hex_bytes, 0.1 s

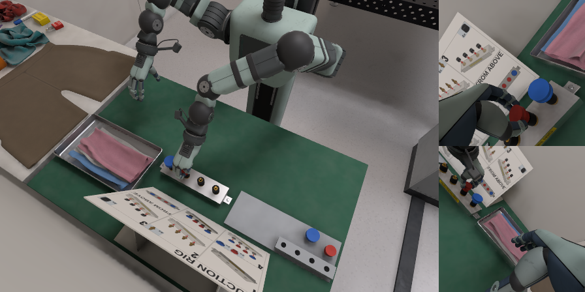R -237 627 608, 1 100 1, -50 1 -87, 81, tips 12 -11 103, 18 88 105, 4 90 105, -11 90 102. L -114 725 361, -1 100 -3, 49 3 87, 23, tips 13 -21 104, 20 -56 105, 5 -57 105, -9 -36 47. Base. Camera 802, -1 85 52, 100 1 0

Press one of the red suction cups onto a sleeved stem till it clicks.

800800800800800800000800800800800800800800800800800800800800800800800800800E87800800800800800800800800800800800800800800800
